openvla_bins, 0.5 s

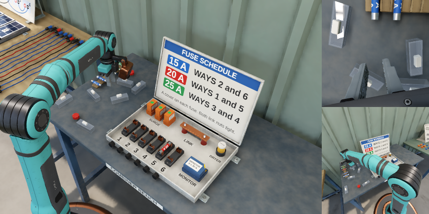R -237 -121 1504, 2 72 70, 36 -65 66, 26. Camera 1032, -1 -71 -70

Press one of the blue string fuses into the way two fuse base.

92 98 173 127 152 150 61
